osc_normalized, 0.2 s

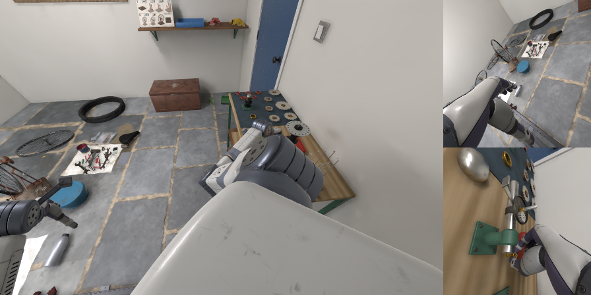R 101 -714 42, -49 -5 -87, 9 -100 0, 1, tips 15 34 124, 16 57 125, 6 44 69, -10 40 61, -21 40 55. L 623 50 144, 0 0 -100, -100 0 0, 96, tips 15 12 123, 21 -106 124, 4 -106 125, -13 -107 122, -28 -104 102. Base. Head -61 49. Camera 88 -69 663, 32 -58 -75, -88 -48 0

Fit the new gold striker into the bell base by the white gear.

[0.073, -0.027, 0.175, -0.002, 0.000, -0.051, 1.00, 0.007, -0.002, 0.002, 0.000, 0.000, 0.000, 0.000, 0.001, -0.011, 0.000, 0.000, -0.007, -0.001, -0.002, -0.006, 0.000, 0.000, 0.000, 0.000, 0.000, 0.000, -1.00, 0.000, 0.000, 0.000, 0.000, 0.000, 0.000, 0.000, 0.000, 0.000, 0.000, 0.000, 0.000, 0.000, 0.000, 0.000, 0.000, 0.000, 0.000, 0.000, 0.000]
